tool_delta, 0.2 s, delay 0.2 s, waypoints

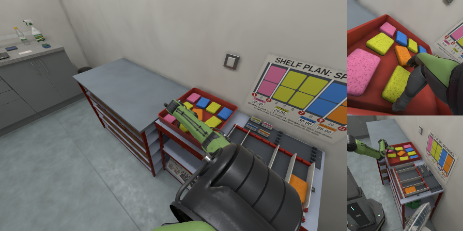R 83 668 589, 3 100 -2, 79 -1 61, 96, tips 15 -19 119, 21 113 120, 4 114 121, -13 114 117. Base. Head -49 46. Camera 716, 0 72 70, 100 0 0

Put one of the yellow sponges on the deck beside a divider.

R501500526501503500500t500501499m500500500r500500500 B500500500 E500500
